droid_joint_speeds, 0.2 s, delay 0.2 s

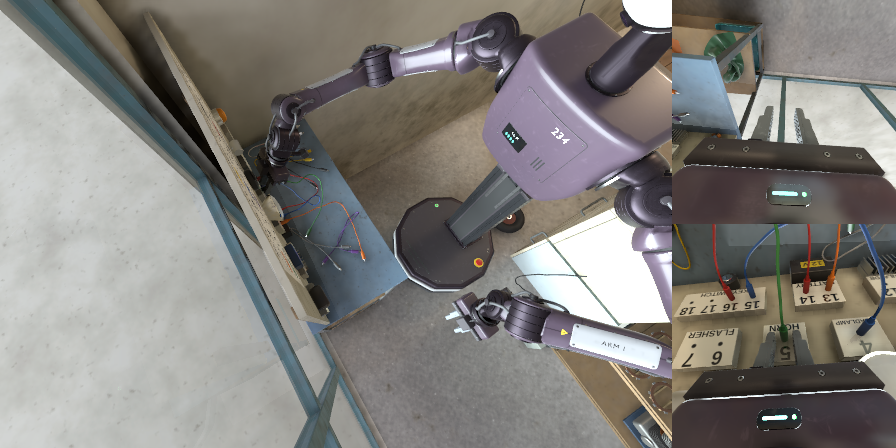R joints 48 43 -34 66 -59 -36 77, 688 -370 218, 52 0 -85, 0 100 0, 24. L joints 57 73 -80 124 -63 -32 131, 407 269 165, 30 0 -96, 0 100 0, 30. Torso joints 859. Base. Camera 677 137 1125, -12 -29 -95, -87 50 -4

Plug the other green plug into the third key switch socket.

[-0.07, 0.09, 0.07, 0.20, -0.12, -0.03, 0.14, 0.78, 0.00, 0.01, 0.00, 0.01, 0.00, 0.00, 0.00, 0.73, 0.000, 0.000, 0.000, 0.00]
